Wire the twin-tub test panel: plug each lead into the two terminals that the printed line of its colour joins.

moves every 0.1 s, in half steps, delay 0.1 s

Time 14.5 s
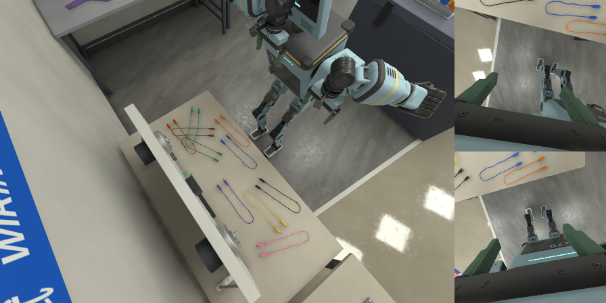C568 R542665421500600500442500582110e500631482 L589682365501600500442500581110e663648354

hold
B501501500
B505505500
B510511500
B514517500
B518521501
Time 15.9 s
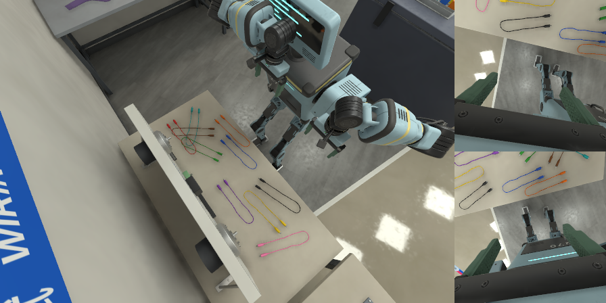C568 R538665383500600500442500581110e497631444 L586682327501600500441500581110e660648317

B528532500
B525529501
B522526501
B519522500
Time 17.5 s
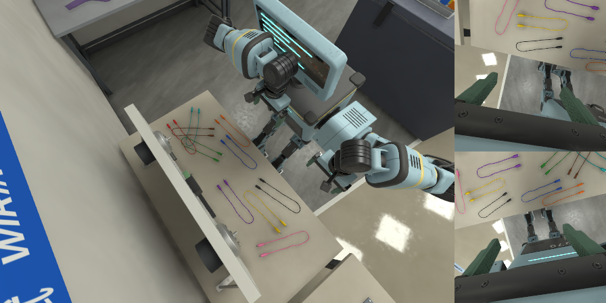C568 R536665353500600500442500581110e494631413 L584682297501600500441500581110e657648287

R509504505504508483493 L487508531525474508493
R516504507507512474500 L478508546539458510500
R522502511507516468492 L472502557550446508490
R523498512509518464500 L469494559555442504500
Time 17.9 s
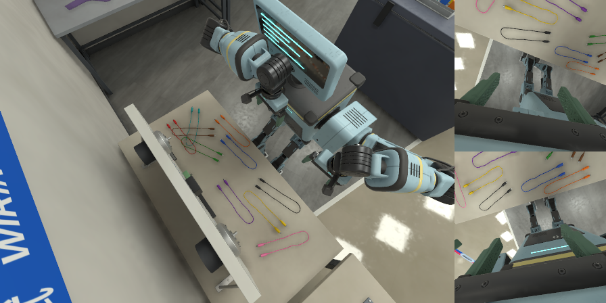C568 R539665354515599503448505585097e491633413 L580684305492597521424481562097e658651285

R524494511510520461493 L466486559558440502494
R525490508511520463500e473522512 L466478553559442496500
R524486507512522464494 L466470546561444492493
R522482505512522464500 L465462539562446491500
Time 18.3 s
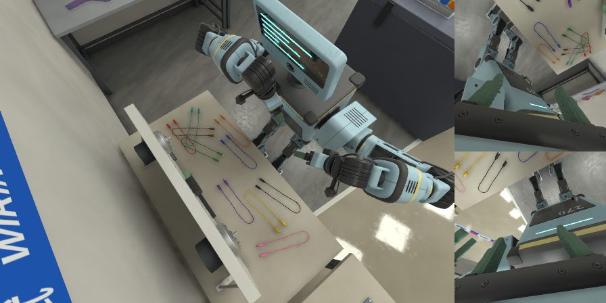C568 R544664356542590506464511593084e485639415 L573680317476581554407466510084e660657283

R519480505512522464493 L464458532564448486493
R517476502514524463500 L462454523566452482500
R514472499515526462493 L463450515566454482493
R512468498515526462500e477522519 L463448505567456481500e509530495
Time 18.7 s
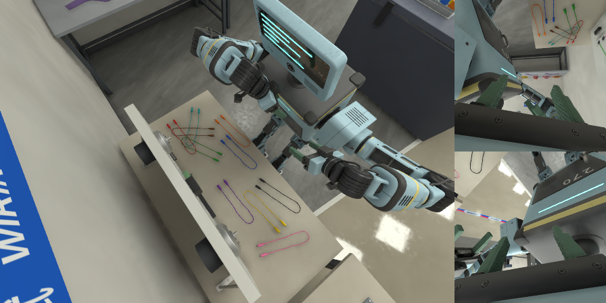C568 R548659357567575504484508598071e479645418 L564670324458553574410485460070e661663281

R510466497518526462493e478520521 L463448496569460477494e507526496
R505464493521526462500 L464448488571464476500e505528493
R500462490521526462494 L464450481571466476493
R495458488521528459500 L464452472572468474500
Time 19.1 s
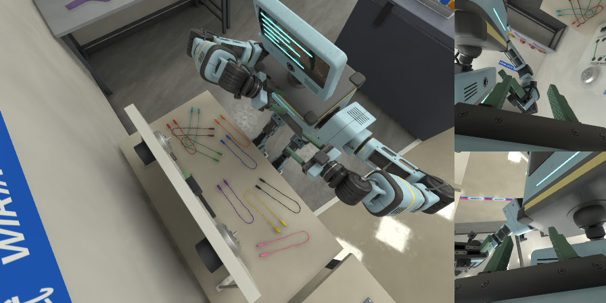C568 R550651356585552498505496600057e474649422 L556659322441520578427528438057e663669280

R490458488524530460493 L466456465574470473494
R485456484525528458500 L466460458574474473500
R479456481527528457493 L465468451574476473493
R471458477530528457500e484518528 L466476443574478473500
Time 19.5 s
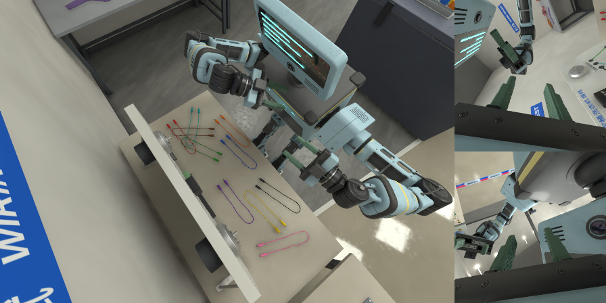C568 R547642353596525485522473594044e469655427 L549650314426493567451573453044e663675279

R465458477531528456494 L467482441575480475493
R458460475532530453500 L468490439577480473500
R450464474533530452493 L469498437577482473493
R440470471536530450500 L471510436575484475500
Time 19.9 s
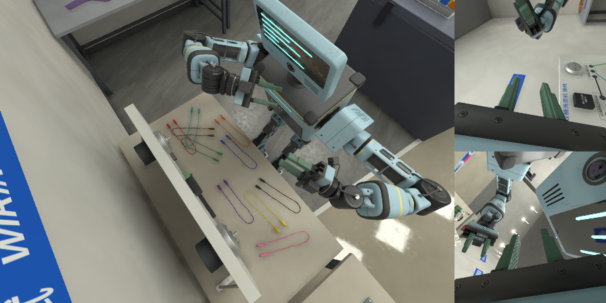C568 R539633347594498466527443578031e465660433 L542646300414476545473596499030e664676279

R435474471538528448500 L470518434575484475500
R425482468541530446500 L471530436577484473500
R422490471539528447500e492512540 L475538441572484474500
R433498478533524455500 L480536454559486480500
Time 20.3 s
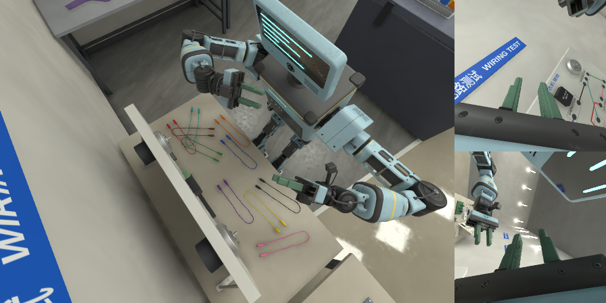C568 R524628341578476442512415551030e462666442 L535652286405476519489585551030e663679278

R446504485526518466500 L485530469544490484500
R453508487522514469500 L488528476535492486500
R450508487522516469500 L488532476535492486500
R433516485528520459500 L486542473544488484500
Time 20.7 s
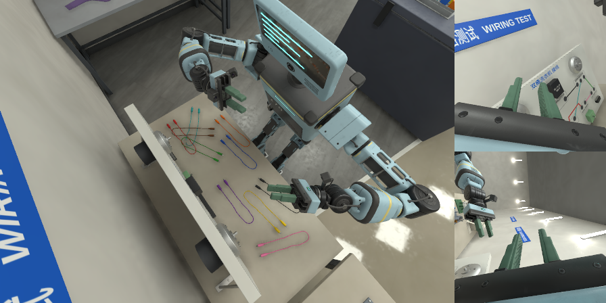C568 R511629337561470427493406533030e461668448 L532659279401484505493564576030e662684277

R413530486537526447500 L486560470556486477500
R403546492540528441500 L486570473559484475500
R405554498540530439500 L488574479555484473500
R409564505539530440500 L493574488551484474500
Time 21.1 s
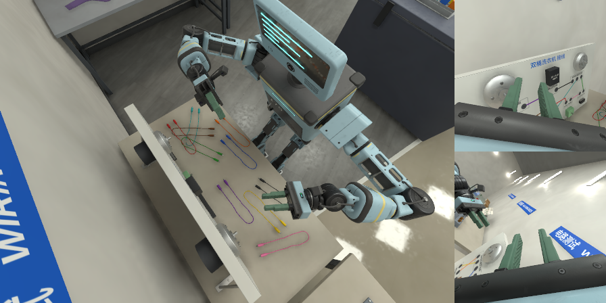C568 R492636335533473410458410512030e461671456 L529672273400502491492530595030e659687275

R412572510537530441500 L496574493547484472500
R417580519536532442500 L502572499543484470500
R423586527536534442500 L504570502538484471500e481510490
R431592536534534444500 L508566506534484472500
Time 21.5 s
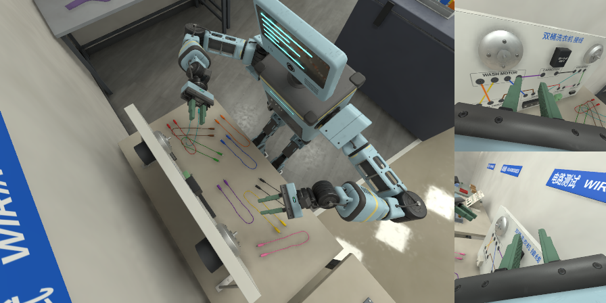C568 R473653338501492400424436504030e461677465 L529689272405528484482498598030e656691273

R439596545534534447500 L512564508531484472500
R446596554533534449500 L515564511527484470500
R451598561532536451500 L519558513523484471500
R462598567530538452500 L521554513520484471500
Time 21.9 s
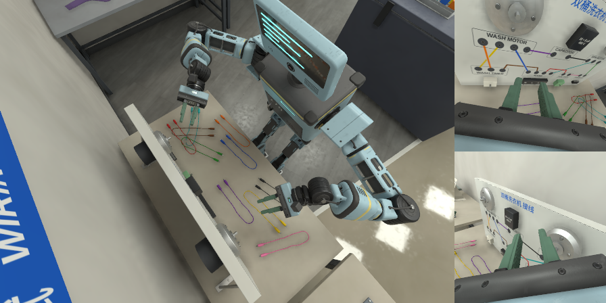C568 R459677351476525406405474518030e464681476 L532704274418554481466480592030e650694271

R470598574532540453500 L526550513517486470500
R476596581531540456500 L529546513513486471500
R484592588531540459500e516502539 L530542512510486471500
R492586594531542462500e517498540 L532538510508488472500
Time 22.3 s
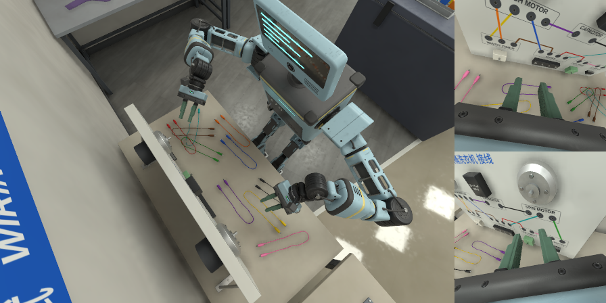C568 R454696366464552422408497540030e466683483 L537714277432570480453479586030e647696269

R499582599532542466500 L536534509506488472500
R507576606533542468500 L538530508503488472500
R511570608533542471500 L536524506500488472500
R515560604531542475500 L537518504498488473500
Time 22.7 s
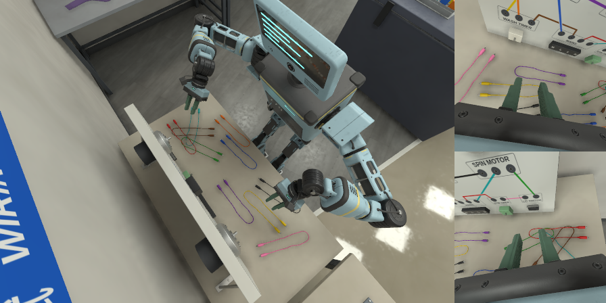C568 R455713389461577450427507568030e470684491 L545721279450584477442487580030e643697268

R519550598529538479500 L535516502498490476500e485494494
R517534577523528484500 L527510501498494481500
R513520551515518490500 L518506500498496488500
R506510526509510495500 L510504500499496493500
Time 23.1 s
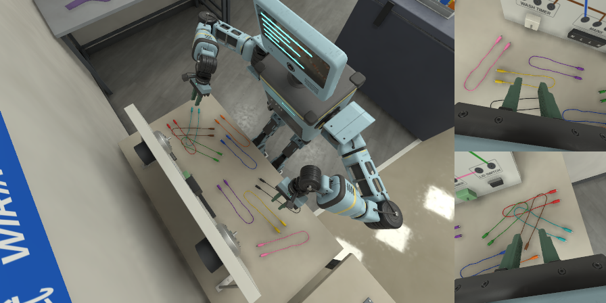C568 R459723408463590475447502585030e474685497 L552723279466590473436499577030e639697267

R501504507
L500500500500500500500
hold
L499500498
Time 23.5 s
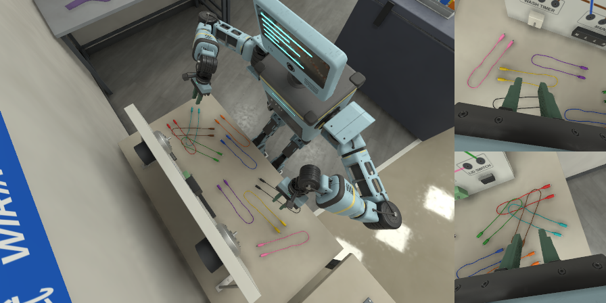C568 R459724410464591479449500586030e475685498 L553724279468591472435500576030e638697266

L491500479498502501500
L480500454497506503500
L474510431497512505500
L471522418495516509500
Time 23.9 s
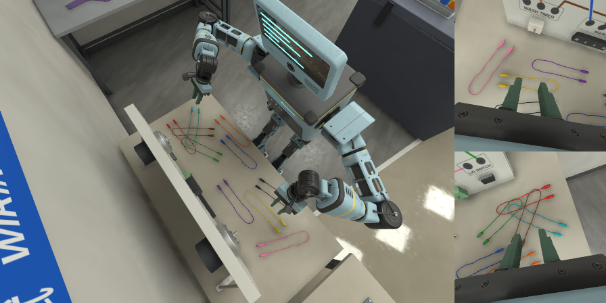C568 R459724410464591478449500586030e475685498 L550724273466590472437500578030e639697267

L475532412493518511500
L480538413492518509500
L488544416493518511500
L495550419493518511500
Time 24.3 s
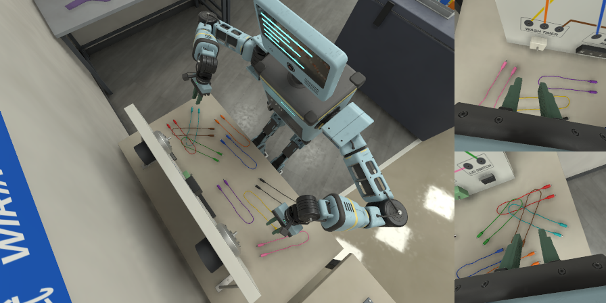C568 R459724410464591478449500586030e475685498 L545732254456586474448500586030e644698268

L503556425493520511500
L510562430495520512500
L517568439495518512500
L525574448495516512500
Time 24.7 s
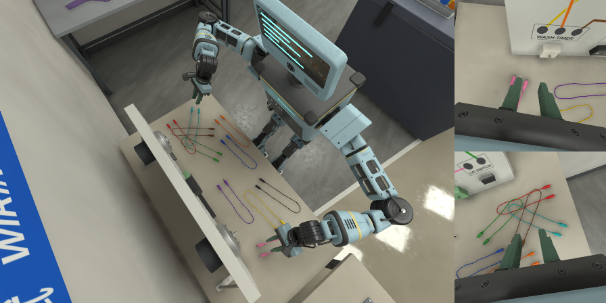C568 R459724410464591478449500586030e475685498 L546744237446581478462500592030e650698271

L525578461498514510500
L526580471498512507500
L517566486
L508546494498502501500
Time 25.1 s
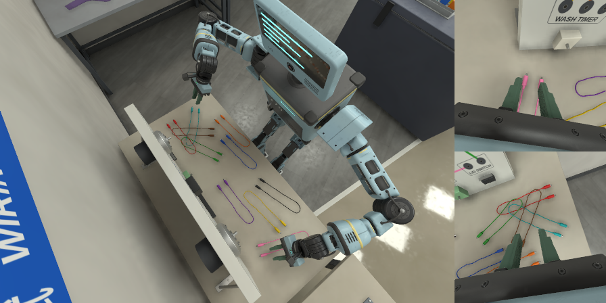C568 R459724410464591478449500586030e475685498 L552762230439577482471500596030e652699272

L502526499
hold
hold
hold
hold
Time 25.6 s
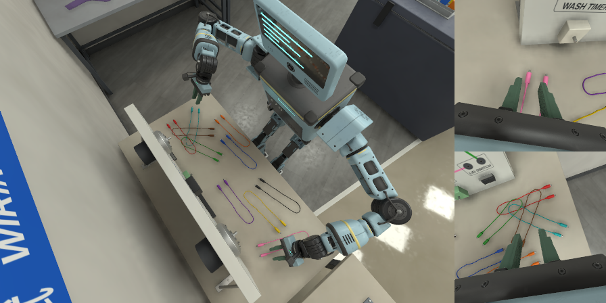C568 R459724410464591478449500586030e475685498 L552766229438577482472500596030e652701272

L482518494498500510500
L464538488495500519500e476528493
L464560488494500518500
L476566489496500514500
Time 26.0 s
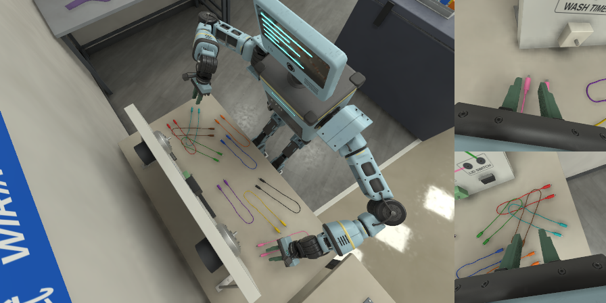C568 R459724410464591478449500586030e475685498 L547772228432570480472500596030e650704272

L489558496498500507500
L496540498
L499520498
L502508499500500500500
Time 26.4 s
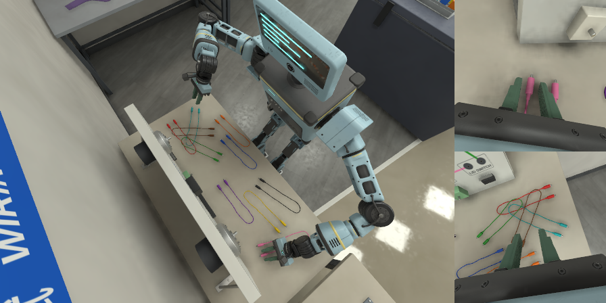C568 R459724410464591478449500586030e475685497 L545783227429567479472500596030e645712272

hold
hold
L500502500500500500471
hold
hold
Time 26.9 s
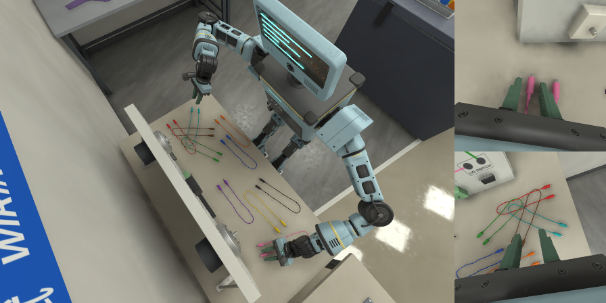C568 R459724410464591478449500586030e475685498 L545783227428567479472500596029e645713272

hold
hold
hold
hold
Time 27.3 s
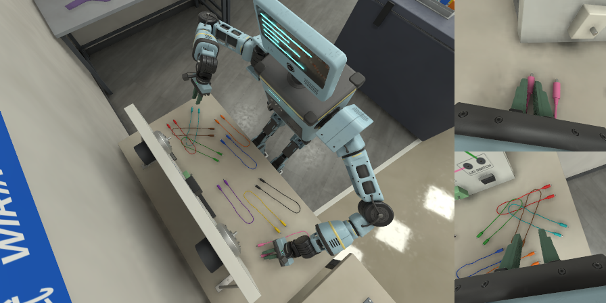C568 R459724410464591478449500586030e475685497 L545783227428567479472500596012e645713272

hold
R499498498500500500504 L501472504
R499496496500500500507 L501440507
R500496490 L503410510
R499500486502502499510 L508402522500502500500
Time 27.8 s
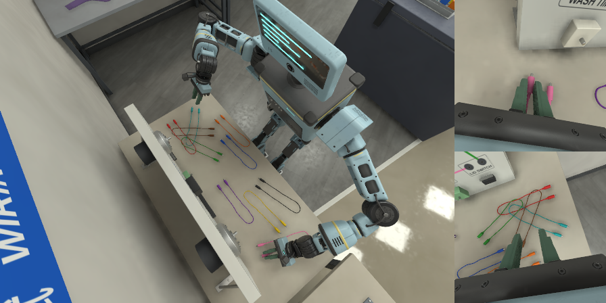C568 R459723409464591478449500586030e474685497 L545775228428567479472500596012e647709271

R496504485503508495500e484490474 L510396528500504500500
R495506488507514489504 L508398532
R497506487509518485500 L506398536500504500500
R500512484508520481500 L505400540502506499500
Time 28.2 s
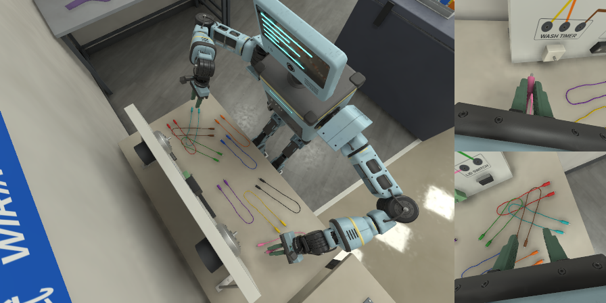C568 R458724406468593484455500590044e471683492 L547752234428567480474500596012e655697273

R504514479509522480500 L500400541500506500500
R508516475508524478500 L496400542500506500500
R512518470507526476500 L492400540500506500500
R516518469507528476500 L488400539500506500500
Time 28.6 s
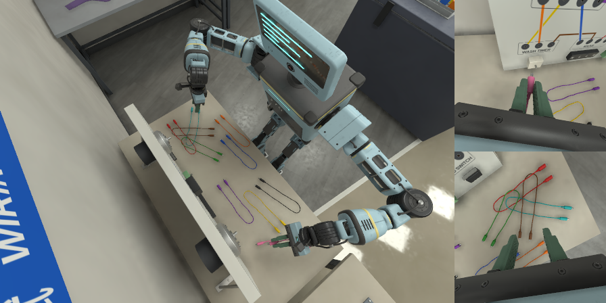C568 R459727401482598494472500596044e466683482 L547729243428567483478501597012e660689275

R521518465505526475500 L482400538501506502500
R524520460503526475500 L478402536501506502500
R527522457503526475500e488504453 L473400533500506500500
R529522456503526475500 L466400528500506500500e438524468
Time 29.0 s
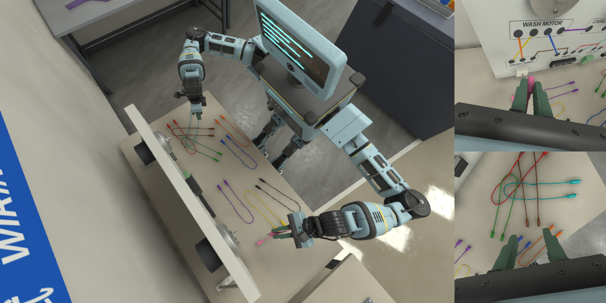C568 R464732393501600500493500600044e462684471 L543707251427567486482500598012e657689274

R530522452500528474500 L461402522500506500500e420518465
R532522451497528474500 L458402519500506500500
R535522448495526475500 L456404516500506500500
R535522445495526475500 L455402511500506500500
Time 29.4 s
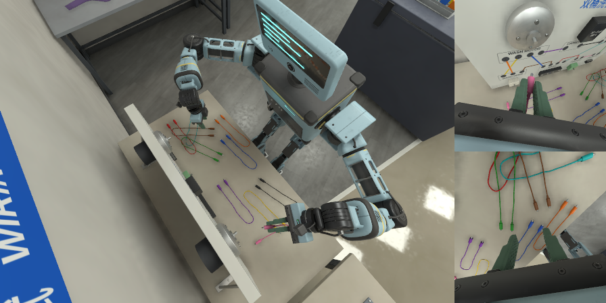C568 R471736382520598497514500599044e460686461 L534685256426567490486500599012e640693267

R536522442495526475500 L457402507
R537522441493526475500 L458402503497504500500
R539524440491526476500 L470404501
R537524438489526478500 L480408504
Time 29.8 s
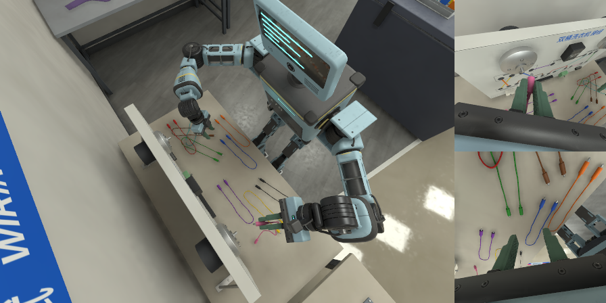C568 R479741369537592488533500594044e459692454 L525663257426567493490500600012e617687263

R534520441489524480500e501524479 L484420515e454444510
R531518449490520482500e502522483 L487434534
R525516458493518485500e503520485 L483446561
R521514462493516488500e503520487 L473460581
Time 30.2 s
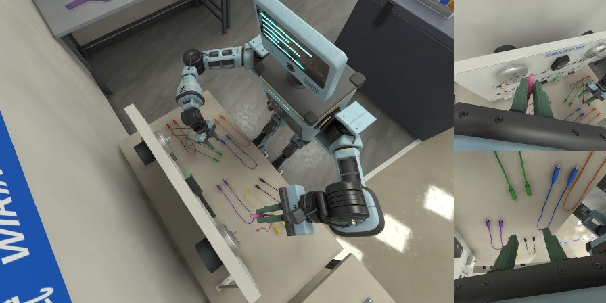C568 R487746356547584473550499587044e459699447 L521646265426567492490500600012e604673266

R521516465491514489500e502520490 L468474593
R519516466491512489500 L468486596
R519512466492512491500 L471492597
R519512469494512492500 L472498595
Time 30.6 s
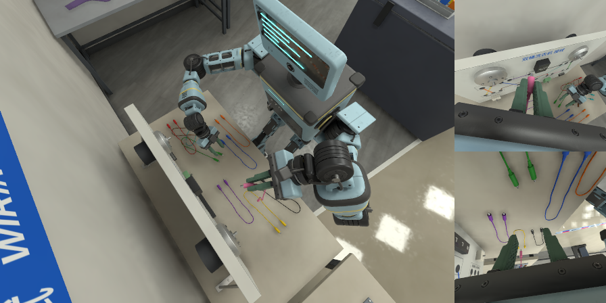C568 R490749349551579465557500582044e460703446 L514641283426567492490501599012e596668268

R518512472494510492500 L471502597
R518514475495508494500 L469502595e465468524
R518514478 L468500596e472460526
R520512484499502498500 L472500595e463464530
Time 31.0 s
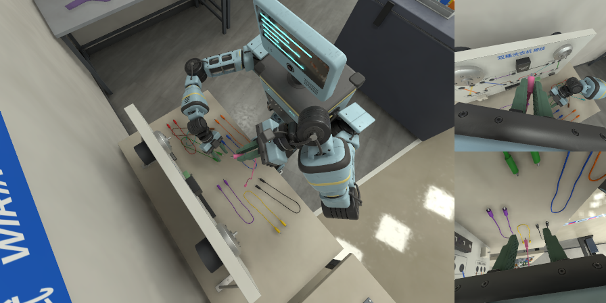C568 R494752343552575458563500578044e461707443 L508642304426567492490501599012e587663273

R520512486 L471500594e455470534
R517514489 L471502588
R511508491 L478500567
R507506496 L486500545
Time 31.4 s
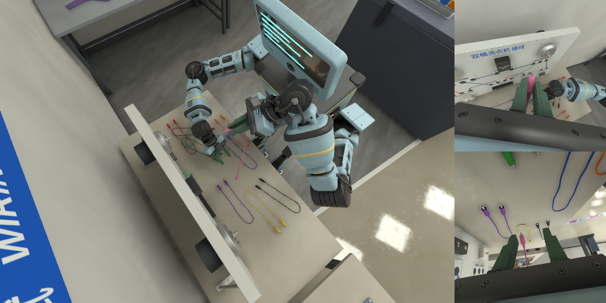C568 R498755340552574458563500577044e462708440 L502642325426567492490501600012e578655281

L494500521
R502500499
hold
hold
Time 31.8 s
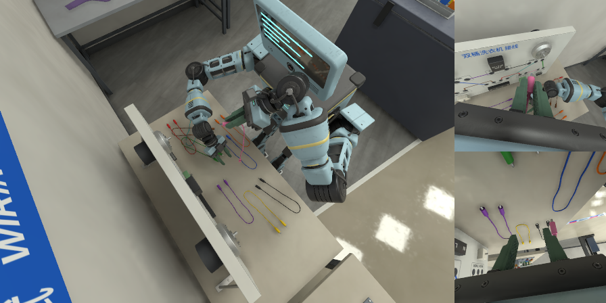C568 R499755340552574458563500577044e462709439 L500642329426567492490500600012e574654284

hold
hold
hold
hold
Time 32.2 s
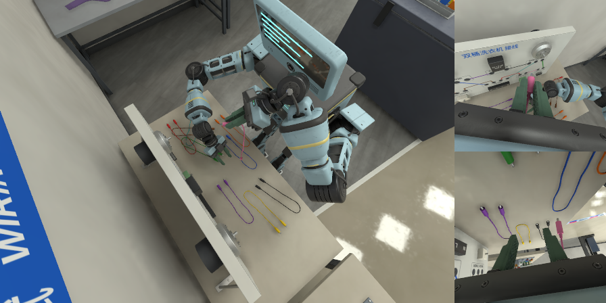C568 R499755340552574457563500577044e462709439 L500642329426567492490500600012e574654284

hold
hold
hold
hold
